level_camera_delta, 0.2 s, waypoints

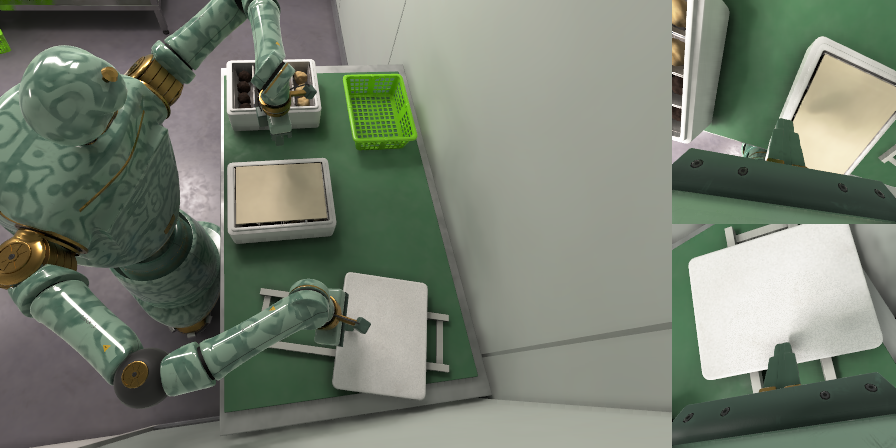R 105 851 125, 46 88 -5, -13 1 -99, 0. L -78 760 572, 1 100 -1, 26 -1 -97, 0. Base. Camera 921, 8 91 41, 100 -9 0

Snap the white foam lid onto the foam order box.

R559497493498500485500 L500500500500500500501 B500500500
